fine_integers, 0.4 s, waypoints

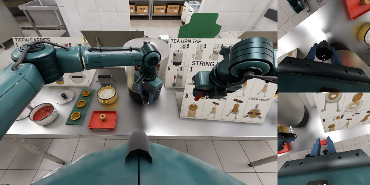R 392 -223 242, 38 -3 -92, -7 -100 0, 21. L 455 -35 147, 0 0 -100, 70 71 0, 41. Base. Head 0 48. Camera 108 0 561, 67 0 -74, 0 -100 0
39159,-22300,24156,30639,-1007,6124,2120,45503,-3492,14659,-11942,-29015,-16,4114,0,0,0,4,8384

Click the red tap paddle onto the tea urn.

39149,-22312,24154,30641,-1007,6124,961,45505,-3497,14657,-12407,-28820,-16,3171,-9,-14,1,7,8366
